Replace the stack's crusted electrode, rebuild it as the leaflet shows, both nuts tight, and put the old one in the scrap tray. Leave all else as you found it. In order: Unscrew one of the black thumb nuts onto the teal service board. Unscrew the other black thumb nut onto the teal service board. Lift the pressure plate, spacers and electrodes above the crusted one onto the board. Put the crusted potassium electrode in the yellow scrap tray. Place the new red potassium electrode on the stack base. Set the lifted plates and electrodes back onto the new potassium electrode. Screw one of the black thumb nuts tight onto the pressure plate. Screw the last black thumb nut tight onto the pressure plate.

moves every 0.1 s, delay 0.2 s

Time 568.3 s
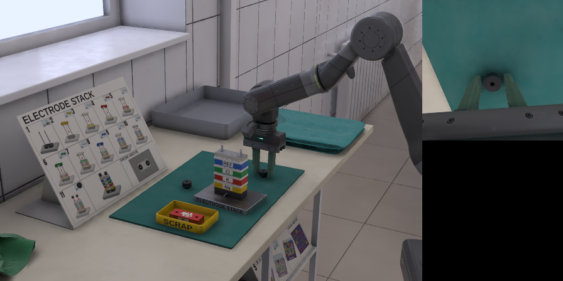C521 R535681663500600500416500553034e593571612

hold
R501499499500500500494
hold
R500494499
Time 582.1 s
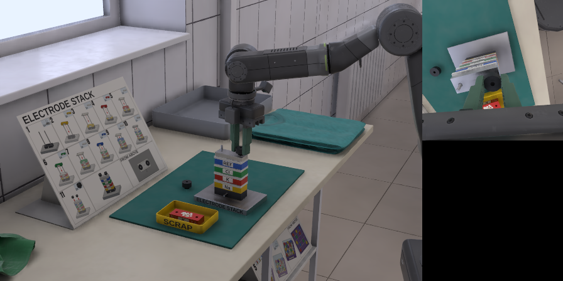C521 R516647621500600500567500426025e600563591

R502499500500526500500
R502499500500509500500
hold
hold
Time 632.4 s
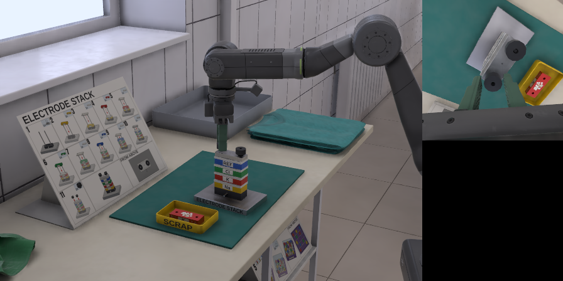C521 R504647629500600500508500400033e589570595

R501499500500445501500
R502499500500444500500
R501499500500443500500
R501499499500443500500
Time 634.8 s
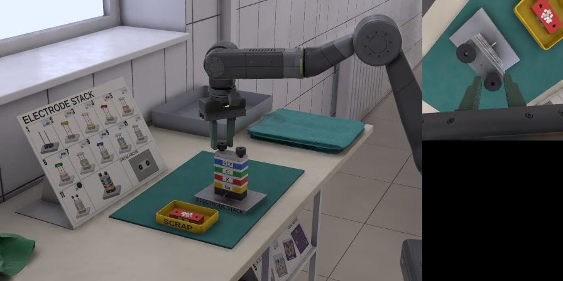C521 R504647628500600500413500450033e589570595

hold
hold
hold
R501500499500500500494
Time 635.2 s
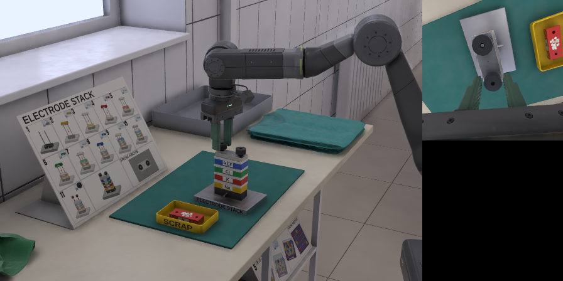C521 R504647628500600500434500425033e589570595

hold
hold
R501499500500500501494
hold
R501499500500500500494
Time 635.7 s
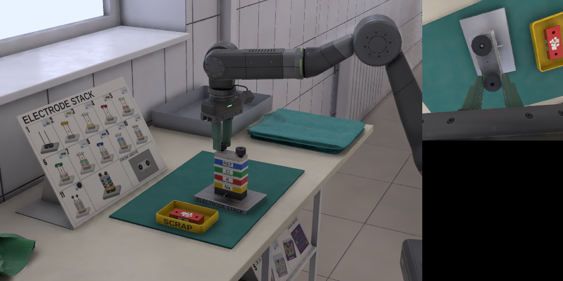C521 R504647628500600500434500425025e589570595

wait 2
R501499500500504500500
R501499500500509500500
R501499500500520500500
R501499500499533500500
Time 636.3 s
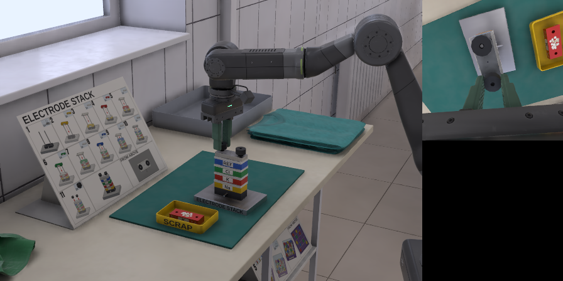C521 R504647628500600500432500426024e589570595

R501499500499544500500
R501499500500551500500
R501499500500555500500
R501499500500556500500
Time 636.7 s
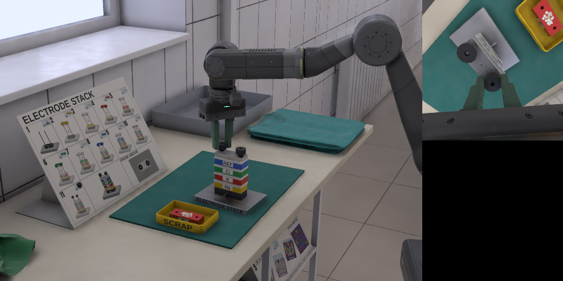C521 R504647628500600500406500465024e589570595

R501499500500556500500
R501499500500556500500
R501499500500556500500
R501499500500556500500
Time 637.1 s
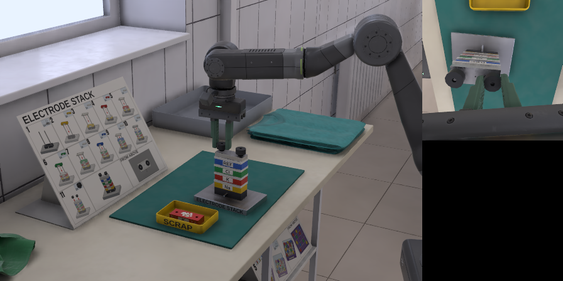C521 R504647628500600500407500537024e589570595

R501499500500556500500
R501499500500556500500
R501499500500556500500
R501499500500556500500
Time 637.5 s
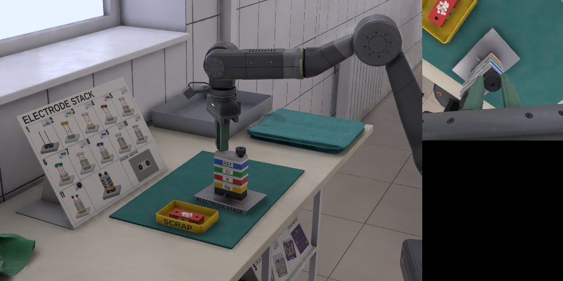C521 R504647628500600500478500597024e589570595

R501499500500556500500
R501499500500556500500
R501499500500556500500
R501499500500556500500
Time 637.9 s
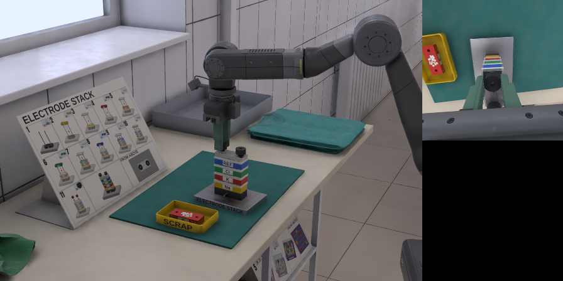C521 R504647628500600500559500581024e589570595

R501499500500556500500
R501499500500556500500
R501499500500556500500
R501499500500556500500
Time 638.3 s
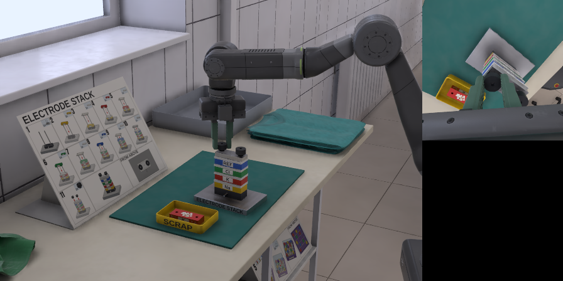C521 R504647628500600500598500519024e589570595

R501499500500555500500
R501499500500555500500
R501499500500554500500
R501499500500549500500
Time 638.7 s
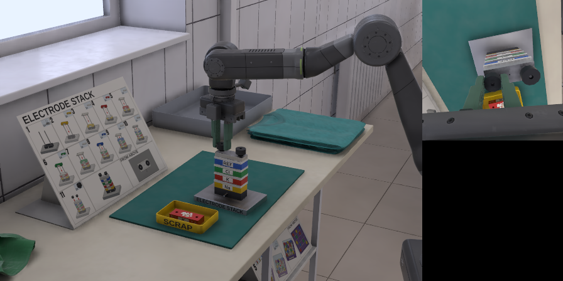C521 R504647628500600500572500430024e589570595

R501499500500535500500
R501499500500517500500
hold
hold
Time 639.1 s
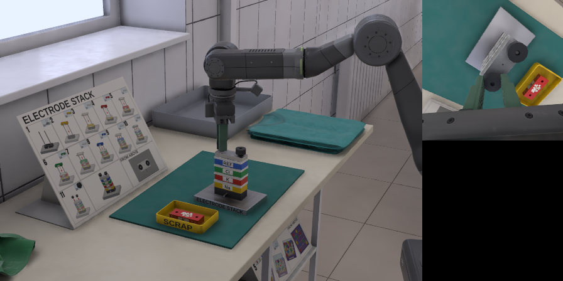C521 R504647628500600500510500401024e589570595

R501499500500499500510
R501499500500499500509
R501499500500500500500
hold
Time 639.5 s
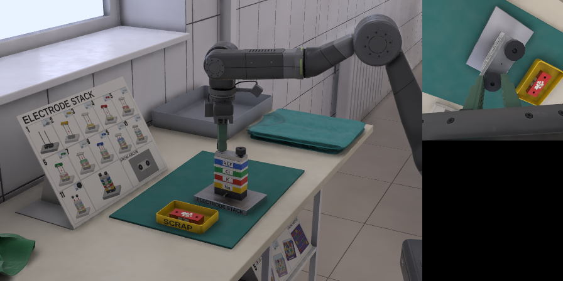C521 R504647628500600500506500400024e589570595

hold
hold
R501499499500497500500
R501499499500481500500
R501499500500462500500
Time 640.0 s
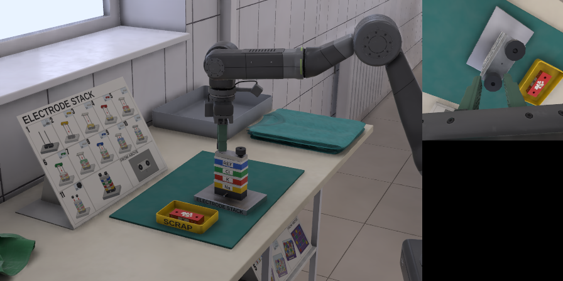C521 R504647629500600500506500400033e589570595

R501500500500451500500
R501500500500446500500
R501499499500443501500
R501499499500443501500
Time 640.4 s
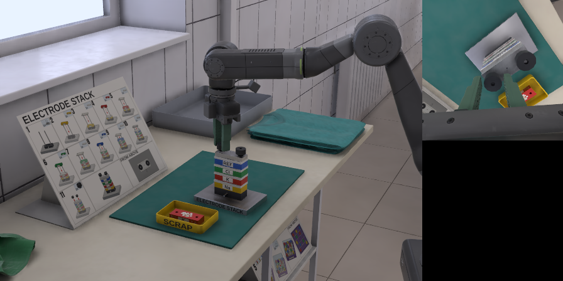C521 R504647628500600500544500410033e589570595

R501499500500443500500
R501499500500443500500
R501499500500443500500
R501499500500443500500
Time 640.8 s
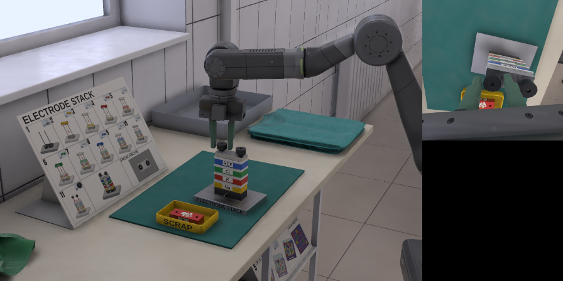C521 R504647628500600500599500486033e589570595

R501500500500443500500
R501500500500443500500
R501499499501443500500
R501499499501443501500
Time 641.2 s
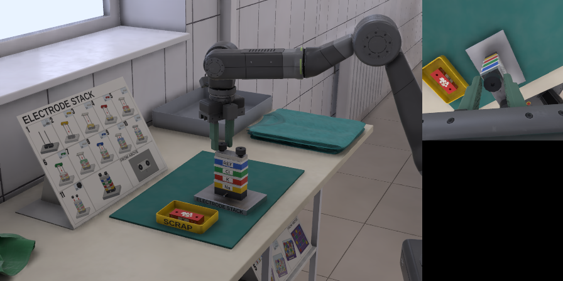C521 R504647628500600499575500567033e589570595

R501499499500443500500
R501499500500443500500
R501499500500443500500
R502499500500443500500
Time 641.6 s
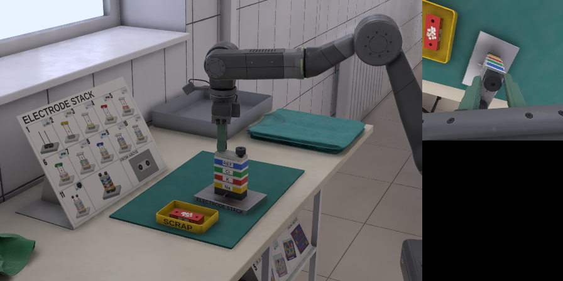C521 R504647628500600500497500600033e589570595

R501499500500443500500
R501499500500443500500
R501500500500443501500
R501500499500443501500
